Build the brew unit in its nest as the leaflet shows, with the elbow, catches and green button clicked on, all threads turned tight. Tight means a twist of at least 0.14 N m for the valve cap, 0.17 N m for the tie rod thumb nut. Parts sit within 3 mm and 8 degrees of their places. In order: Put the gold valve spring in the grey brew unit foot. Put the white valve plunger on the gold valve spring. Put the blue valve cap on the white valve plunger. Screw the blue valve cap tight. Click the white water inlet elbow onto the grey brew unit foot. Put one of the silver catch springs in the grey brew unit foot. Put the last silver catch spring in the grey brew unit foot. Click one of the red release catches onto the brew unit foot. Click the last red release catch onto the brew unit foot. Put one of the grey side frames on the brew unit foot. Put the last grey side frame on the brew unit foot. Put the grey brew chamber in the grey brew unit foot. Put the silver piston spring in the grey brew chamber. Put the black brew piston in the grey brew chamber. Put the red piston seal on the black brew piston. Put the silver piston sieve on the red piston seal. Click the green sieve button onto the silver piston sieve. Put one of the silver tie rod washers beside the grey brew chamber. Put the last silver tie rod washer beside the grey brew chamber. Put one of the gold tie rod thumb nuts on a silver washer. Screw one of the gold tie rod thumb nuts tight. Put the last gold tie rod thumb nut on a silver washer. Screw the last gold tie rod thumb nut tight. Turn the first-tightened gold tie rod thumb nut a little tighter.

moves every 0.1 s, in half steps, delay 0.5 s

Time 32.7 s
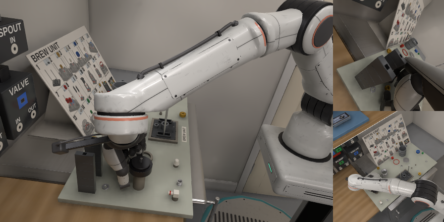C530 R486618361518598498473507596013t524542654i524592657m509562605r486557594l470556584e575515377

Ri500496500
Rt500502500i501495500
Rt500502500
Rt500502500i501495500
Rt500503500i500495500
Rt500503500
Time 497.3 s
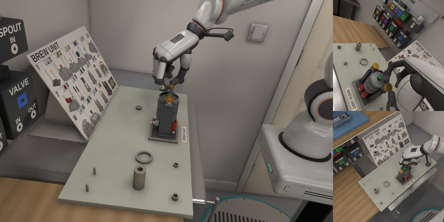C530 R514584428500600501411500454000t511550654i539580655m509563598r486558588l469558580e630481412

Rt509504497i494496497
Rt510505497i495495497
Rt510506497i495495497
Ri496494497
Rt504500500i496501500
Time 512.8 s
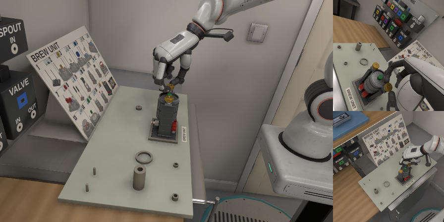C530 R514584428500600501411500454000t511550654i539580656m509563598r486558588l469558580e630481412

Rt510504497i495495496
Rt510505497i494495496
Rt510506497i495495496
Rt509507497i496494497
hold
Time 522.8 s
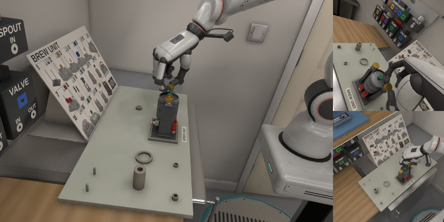C530 R514584428500600501411500454000t512550654i537580657m509563598r486558588l469558580e630481412

Rt508507497
Rt507507497
Rt503498500i499502500
Rt501496500i499505500
Rt500496500i501504500
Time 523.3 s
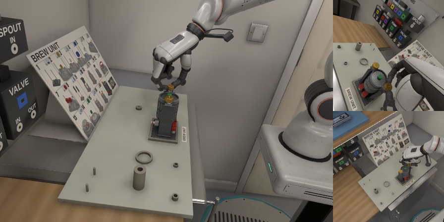C530 R514584428500600501411500454007t520546654i528584657m509563598r486558588l469558580e630481412

Rt495498500i505502500
Rt489502500i510498500
Rt486505500i512495500
Rt490506499i509494499
Rt497507499i503494499
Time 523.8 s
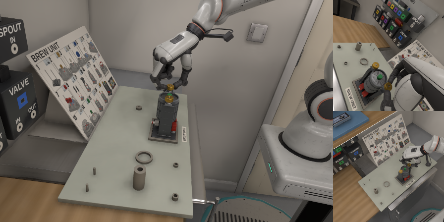C530 R514584428500600500411500454013t524542654i526588656m509563598r486558588l469558580e630481412

Rt503508499i497492498
Rt506509498i495491497
Rt507506499i496493498
Ri496495498
Rt507504498i495495497
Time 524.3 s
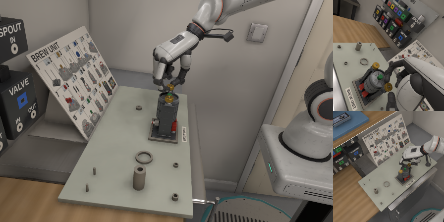C530 R514584428500600501411500454004t509547654i540583656m509563598r486558588l469558580e630481412

Rt508504498i495495497
Rt509504497i495495496
Rt509505497i494495496
Rt509505497i494495496
Rt509506497i495494497
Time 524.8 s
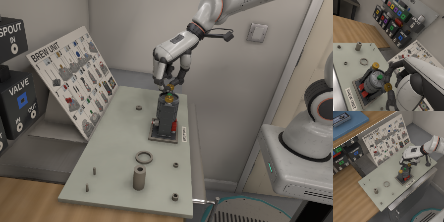C530 R514584428500600500411500454001t513550654i536581657m509563598r486558588l469558580e630481412

Rt508507497
Rt504500500i498501500
Rt502497500i499504500
Rt501496500i500504500
Rt497497499i503503499
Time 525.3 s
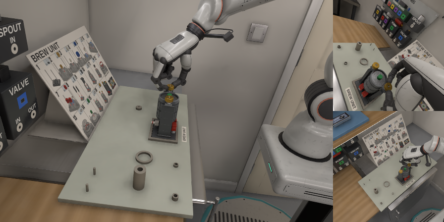C530 R514584428500600500411500454007t521545654i527584656m509563598r486558588l469558580e630481412

Rt491500500i508500500
Rt487504500i512496500
Rt488506500i512494500
Rt494507499i506494499
Rt501508499i500493498
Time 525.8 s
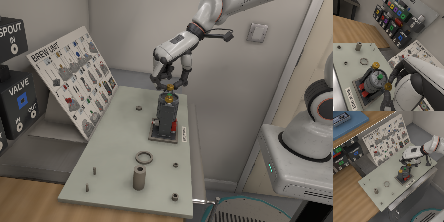C530 R514584428500600500411500454013t524541654i526589656m509563598r486558588l469558580e630481412

Rt505509498i495491497
Rt507507499i495493498
Rt506505499i495494498
Rt507504498
Rt507504498i495495497
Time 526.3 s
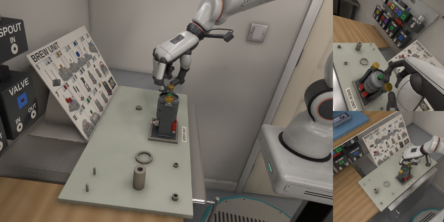C530 R514584428500600501411500454002t510549654i540581656m509563598r486558588l469558580e630481412

Rt509504498i495495497
Rt510504497i494495496
Rt510505497i494495496
Rt510506497i495494497
Ri496494497
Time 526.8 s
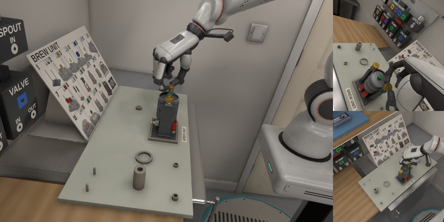C530 R514584428500600500411500454002t513549654i536581657m509563598r486558588l469558580e630481412

Rt504500500i497500500
R502500498t502498500i498502500
Rt501496499i500505499
Rt499497499i502504499
Rt494499500i507501500
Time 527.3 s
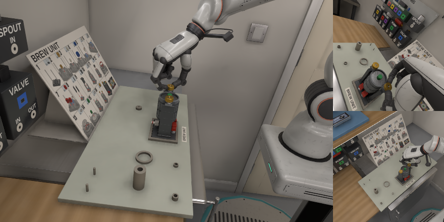C530 R514584428500600500411500454007t522545654i527584657m509563598r486558588l469558580e630481412

Rt489503500i511497500
Rt487505500i512494500
Rt491506500i508494500
Rt498507499i502494499
Rt504509499i496492498
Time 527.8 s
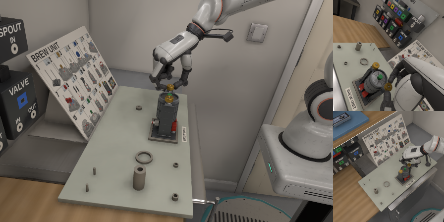C530 R514584428500600500411500454014t522541654i528589656m509563598r486558588l469558580e630481412

Rt506509498i494491497
Rt506506499i495493498
Rt507505498i496494497
Rt508504498i496495497
Rt509504497i495495496
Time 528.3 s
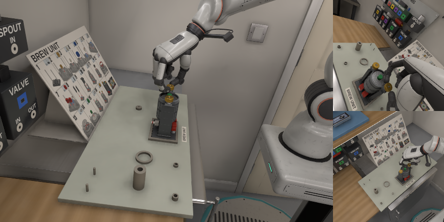C530 R514584428500600501411500454001t510550654i539581656m509563598r486558588l469558580e630481412

Rt509505497i494495496
Rt510505497i494495496
Rt510506497i495494497
Rt509507497i496494497
hold
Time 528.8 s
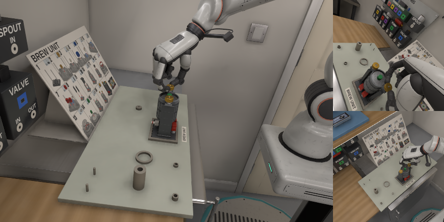C530 R514584428500600501411500454003t514548654i535582657m509563598r486558588l469558580e630481412

Rt503499500i498501500
Rt502496499i500505500
Rt501496500
Rt496498500i505502500
Rt490501500i510499500
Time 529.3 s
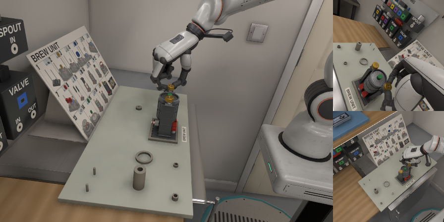C530 R514584428500600500411500454007t523545654i526584656m509563598r486558588l469558580e630481412

Rt486505500i512496500
Rt488506500i510495500
Rt495507499i504494499
Rt502508498i498492498
Rt506509498i495491497
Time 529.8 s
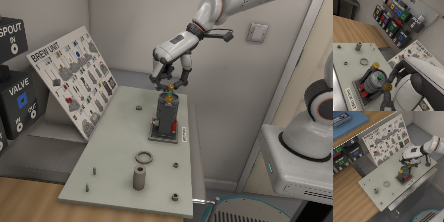C530 R514584428500600500411500454013t520541654i531588657m509563598r486558588l469558580e630481412

Rt507506499i495493498
Rt507505499
Rt507505498i495494497
Rt508504498i495495497
Rt509504497i494495496
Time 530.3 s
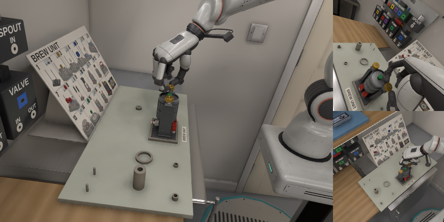C530 R514584428500600501411500454000t510550653i538581656m509563598r486558588l469558580e630481412

Rt510505497i495495496
Rt510506497i495494496
Rt509506497i496494497
Ri496493497
Rt503500500i497500500
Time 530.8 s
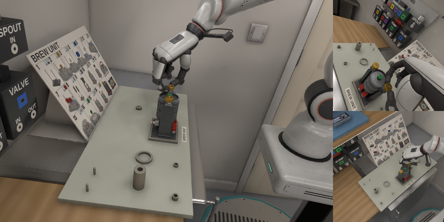C530 R514584428500600500411500454004t515548654i533583657m509563598r486558588l469558580e630481412

Rt502497500i499503500
Rt501496499i500505499
Rt499497499i503503499
R502500500t492500500i507501500
Rt488503500i512497500
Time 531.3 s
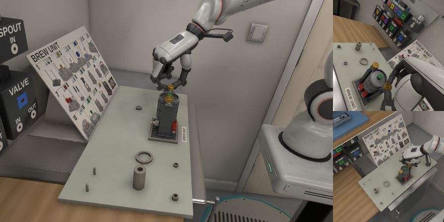C530 R514584428500600500411500454008t523545654i525585657m509563598r486558588l469558580e630481412

Rt487506500i512494500
Rt492506500i507494500
Rt499507499i500493499
Rt505509499i496492498
Rt506509498i495491497
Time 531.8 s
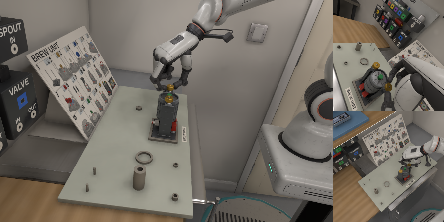C530 R514585428500600500411500454012t517542654i533588656m509563598r486558588l469558580e630481412

Rt506505499i495494498
Rt507504498i495494497
Rt508504498i495495497
Rt508504497i495495496
Rt508505497i494495496
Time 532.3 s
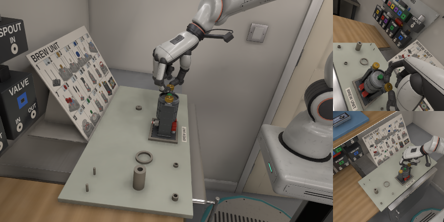C530 R514585428500600501411500454000t511551654i538580656m509563598r486558588l469558580e630481412

Rt509505497i494495496
Rt509506497i495494496
Rt508506497i496494497
Rt507507497
Rt503498500i499502500
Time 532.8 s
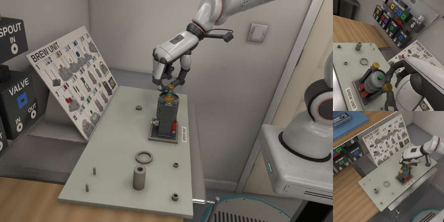C530 R514585428500600501411500454005t516547654i533583657m509563598r486558588l469558580e630481412

Rt502495500i500505500
Rt500496500i501504500
Rt495498500i505502500
Rt489502500i510498500
Rt487505500i513495500
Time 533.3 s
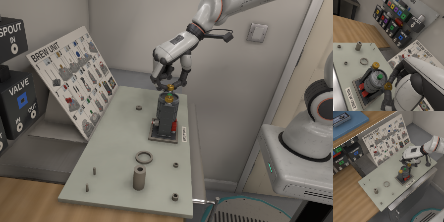C530 R514585428500600500411500454008t523545654i525585656m509563598r486558588l469558580e630481412

Rt490506500i509494500
Rt497507499i503494499
Rt503508499i497492498
Rt506509498i495491497
Rt506506499i495493497
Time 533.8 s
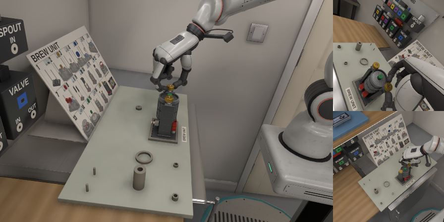C530 R514585428500600501411500454010t514543654i536587657m509563598r486558588l469558580e630481412

Rt506505498
Rt507504498i495495497
Rt508504498i495495497
Rt509504498i494495497
Rt510504497i494495496
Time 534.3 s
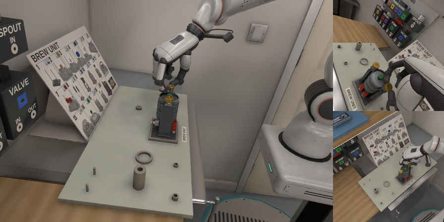C530 R514585428500600501411500454000t511551654i538580656m509563598r486558588l469558580e630481412

Rt510505497i494495496
Rt510506497i495494496
Rt509507497
Rt505506497i499494497
R502498500500500500500t504501499i500499499
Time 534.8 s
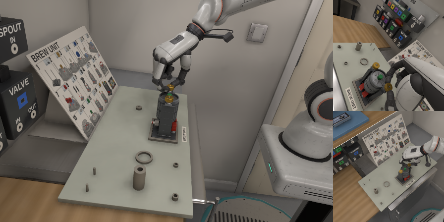C530 R514585428500600501411500454005t516547654i531583657m509563598r486558588l469558580e630481412

Rt502496500i500504500
Rt502495500i500505500
hold
hold
hold
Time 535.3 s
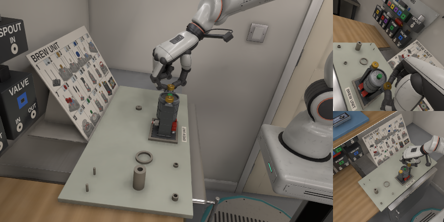C530 R514585428500600501411500454007t523546654i525584656m509563598r486558588l469558580e630481412

hold
R502500500m500500501r500500501l500499501
Rt500501501i499502500m500499506r500500503l501498504
Rm500499507l501498504
Rt500499501i499504500m500500503r500500503l501499504
Rm500500502r500499502
R502496500r500499502
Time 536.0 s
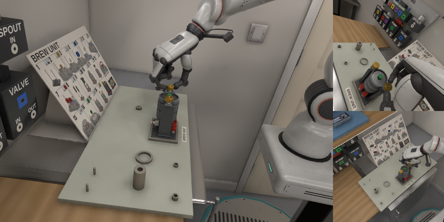C530 R514585428500600501411500454014t525541654i525589656m509563598r486558589l469558580e630481412

Rt500499500
R500494500
R500476500
R502456500
R502450502
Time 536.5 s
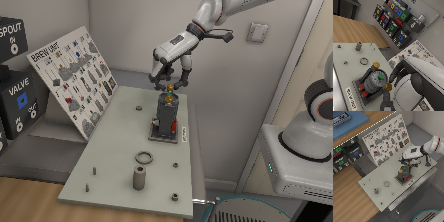C530 R514585428500600501411500454016t524540655i524593656m509562605r486557593l470556585e630481412

R502458502
R500476500
R500490500
hold
hold
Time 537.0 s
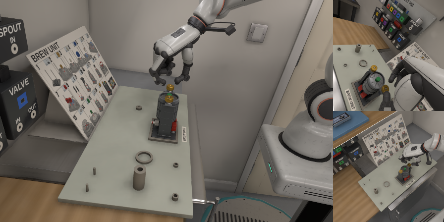C530 R514577428500600501411500454017t524540655i524593656m509562605r486557594l470556585e633481411

Ri500501501
Rt500496505i499506508m499500506
Rt500482517i497523519m498507532
Rt500461522i504540521m496539562
Rt499456515i507540511m498571562
Rt498466504i506526502m499571537
Rt497483498i507511499m503550510
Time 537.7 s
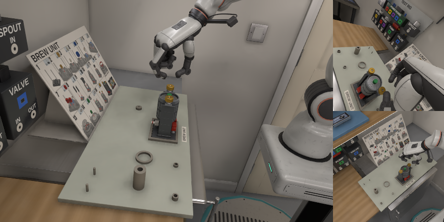C530 R514574428500600501411501454017t524539655i524594657m509562605r486557594l470556585e633481411

Rt498492498i505507499m503523501
hold
hold
R508508500498500504500t500507501i500497500m500498499
R512518499496500506500t500512501i500492500m500492499
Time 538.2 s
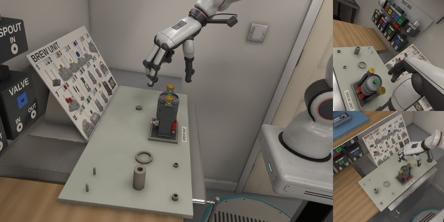C530 R514574428500600501411501454129t523489677i529644678m506634678r486557594l470556585e633481411

R510522500t500513501i500490500m500489500
R504522500498498502500t500513500m500488500
R502514500t500513500i500492499m500488500
R502506500500500500500t500513500i500489500m500488500
Rt500514500i500489500m500488500
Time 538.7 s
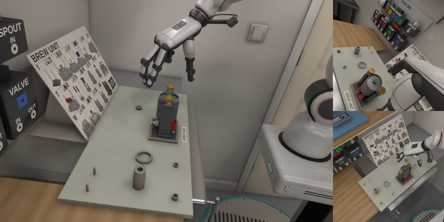C530 R515575428498600500411499454135t521488676i533643679m509647678r486557594l470556585e635481411

Rt500512500i500488500m500488500
Rt500510500i500489500m500488500
Rt500509500i500489500m500488500
Rt500509500i500488500m500488500
Rt500508500i500488500m500488500
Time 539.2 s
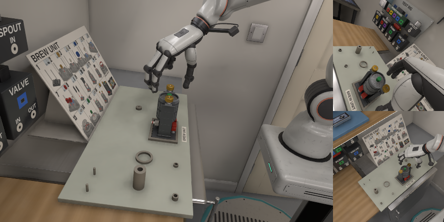C530 R515579428497600499412497453097t522510677i533627678m509628678r486557594l470556585e634481411

Rt500508500i500488500m500488500
Rt500509500i500488500m500488500
Rt500509500i500488500m500488500
Rt500510500i500494500m501495500
Rt500499500i500499500
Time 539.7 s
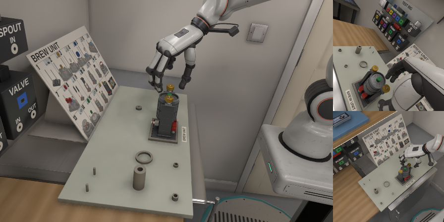C530 R515579428497600499412497453062t522526677i533609678m508608678r486557594l470556585e634481411

Rt500503499i500497499m500497499r500500499l500500499
Rt500501500i500497500m500498500r500500501
Rt500504500
Rt500503500r500500501l501500500
Rt500504499i500498499m500498499r500500499
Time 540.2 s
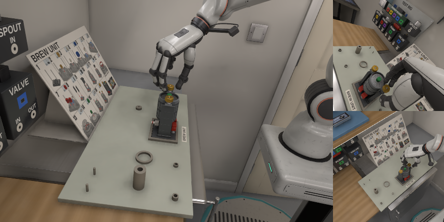C530 R515579428497600499412497453033t522539677i533593678m509593678r486557594l470556585e634481411

Rt500501500i501500500m500499500r500500499
hold
hold
Ri500501500m500501500
hold
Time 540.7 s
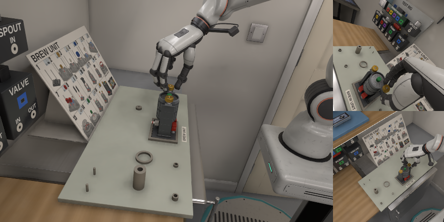C530 R515579428497600499412497453026t522543676i533589678m509590677r486557594l470556584e634481411

hold
R502498500t500505500i500495500m500495500
R502496500
Ri500494500m500495500
Rt500504500i500494500m500495500
Ri499499500m500495500
R502500500500502500500t500508498i499495498m500496498
R502500500500514500500t502526491i497486495m499489494r500500497l500500497
R502500500500528500500t504535486i497482493m499485492r500500496
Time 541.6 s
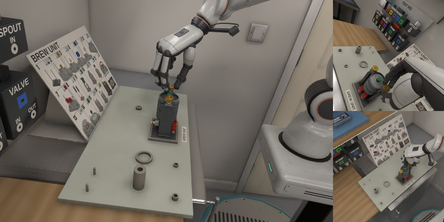C530 R515579428497600499412497453019t522546677i534586678m509586678r486557594l470556584e634481411

R502498500500536500500t504535485i497482493m499484492r500500496l501500496
R502498500502536500500t506539483i496480492m499481491r500500496l501501496
R502498500502534500500t508543480i495479491m498478489r500500496
R502498500502534500500t509544479i495478491m498477488r500501496l501501497
R500498500500534502500i495477490r500501496l500501497
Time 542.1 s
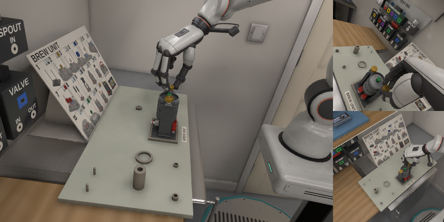C530 R515579427497600499407497463014t520548676i534584678m509584678r486557591l470556582e637481410

R500496500500536502500r499501496l500501497
R502498500502534500500
R500496500502534500500t513542480r499501497l500501497
R500496500500534500500
R500496502500534500500t517542480i495481492r500502498l500501498
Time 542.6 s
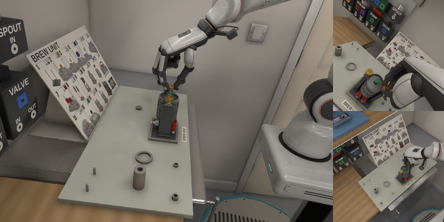C530 R515579427497600500400497496011t517551675i535582677m509584677r486558585l470557577e644481408

R500496502500524500500
Rm498476488r500502499
Rt518543479i495480491r499502499
hold
Rt515534486i495483493m501481490r500501499
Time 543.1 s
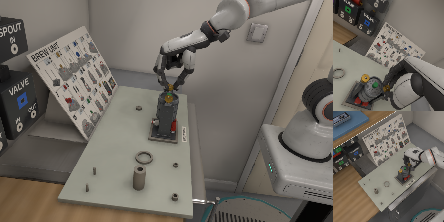C530 R515579427497600502404497528010t514551675i535580677m509584677r486559581l469559573e647482408

Rt505513496i498494498m501493497r501500500
Rt499500500i499500500m501501500r500499500
Rt499499500i500501500m500502500
Rt500499500i500502500m500502500
Rt500499499i500502500m500502500
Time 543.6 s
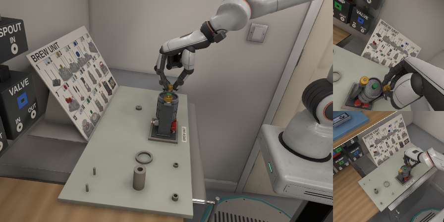C530 R515579427497600502405497531009t516552675i535581677m506583677r485561580l469559572e647482408

Rt501496500i500505500m500505500r500500501l500499501
Rt504494500i499507500m501504500r500498506l501498505
Rt506494501i499506500m502503500r500499505l500498504
Rt505497501r500498509l501498507
Rl500500505
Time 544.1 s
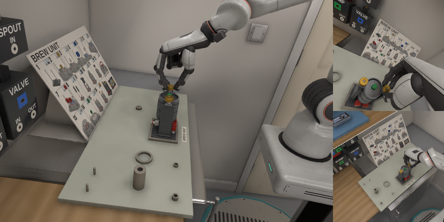C530 R515579427497600502405497532016t515548675i535584677m506586677r486560580l469559572e647482408

Rr500499507
Rr500500503l501500502
Ri499500501m501500501r500500503l501500502
hold
Rm501500500l500499502
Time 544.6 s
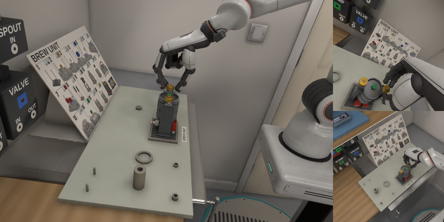C530 R515579428497600502405497532028t520542676i534591677m508590677r486557590l469557580e647482408

hold
R502496500
R502480500
R500464498l501500501
R499450476500496500500
R499446448500492498500
R498466424500488500500
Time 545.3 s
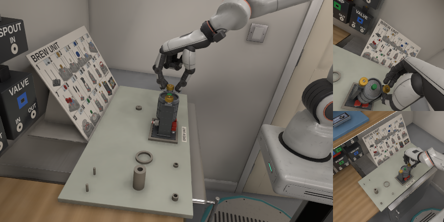C530 R515579427497600502405497532028t521542676i533591678m509590678r486557594l469556584e647482408

R496500412500486500500
R497534432500490498500
R498552458
R501550484498498500500
R502534496
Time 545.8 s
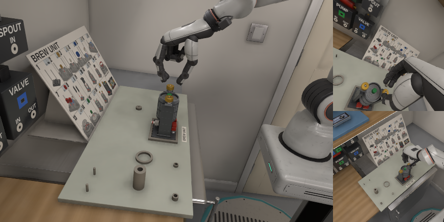C530 R515568420497600502404496528028t521542676i533591678m509590678r486557594l470556585e651482409

R502518502
hold
hold
hold
hold
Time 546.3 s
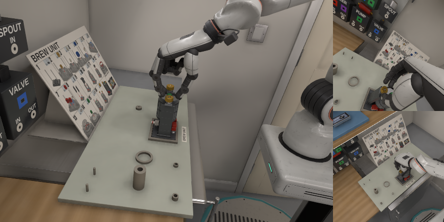C530 R514577407497600503403497522028t521542676i533591678m509590678r486557594l470556585e647482410

R502502502t501504500i500494499m500495500
hold
Ri500495500m500495500
Rt500503500i500501500m499500500
hold
R502500502500502500500t500503501
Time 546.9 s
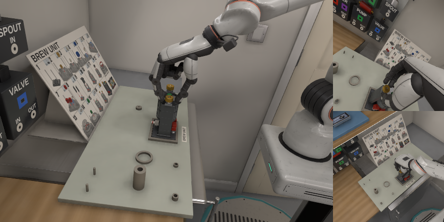C530 R514579407497600502403497522027t521542676i533591678m509590678r486557594l470556585e647482410

R502500500500514500500t501507498i500494499m500495498r500500499l500500499
R500500500500528500500t503525491i498485496m500486494r500500496l500500497
R500498500500534500500t505540481i496477492m499478490l501500496
R500498500500536500500t506544479i496477491m499477489r500500496l501501496
R498498500500534500500t507544479i496476490m499477489r500500496l501501496
